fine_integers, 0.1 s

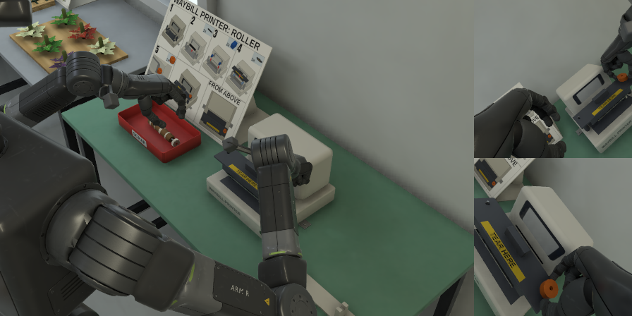R 513 -185 123, -1 -1 -100, 99 15 -1, 17, tips 15 25 124, 16 70 125, 7 43 66, -10 41 59, -22 40 54. L 461 87 242, 25 -24 -94, -83 44 -34, 30, tips 14 -24 124, 24 -69 125, 6 -69 125, -10 -40 66, -22 -39 60. Base. Camera -304 -647 1052, 61 44 -66, 58 -81 -1
51345,-18465,12262,20490,23781,-209,1708,1466,2455,12396,1576,6979,12485,654,4347,6635,-982,4060,5915,-2184,4033,5404,46135,8717,24246,-15252,25827,-5155,2984,1443,-2436,12431,2368,-6928,12518,611,-6913,12540,-1009,-4044,6622,-2169,-3882,5986,0,0,0

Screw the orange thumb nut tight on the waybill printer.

51482,-18439,12346,13574,28356,-24,1955,1456,2284,12394,1587,6960,12493,654,4347,7035,-982,4060,6115,-2134,4033,5554,46151,8738,24230,-15256,25826,-5144,2985,1457,-2432,12429,2366,-6934,12516,608,-6919,12537,-1010,-4044,6624,-2149,-3884,5998,2,-1,-1
